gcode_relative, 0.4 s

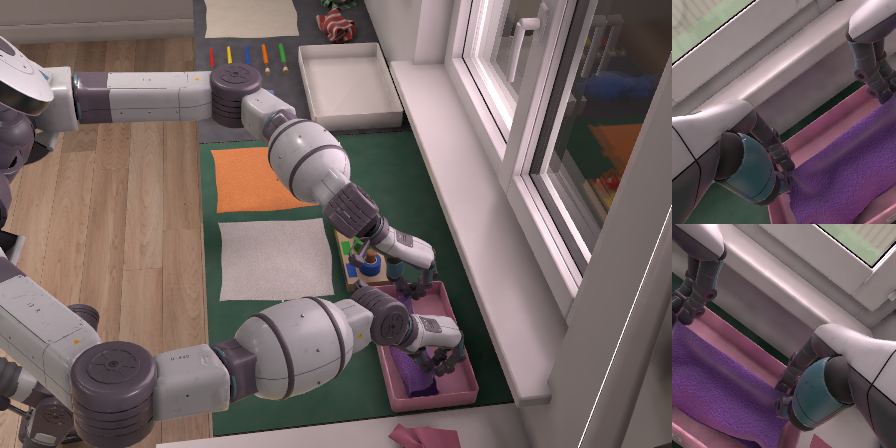R 960 -304 78, 9 2 -100, 97 21 9, 0, tips 21 50 152, 30 69 154, 6 69 154. L 942 -118 81, 9 0 -100, -100 -1 -9, 0, tips 21 -51 152, 30 -69 154, 6 -68 153. Base. Camera 675 -1175 1287, 7 72 -69, 100 -6 4

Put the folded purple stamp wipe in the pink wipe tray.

T1 G91 G1 X13.7 Y1.9 Z-17.5 A0.4 B-1.0 C0.0 S0.0
T2 G91 G1 X13.3 Y2.4 Z-18.6 A0.0 B-1.2 C0.0 S0.2
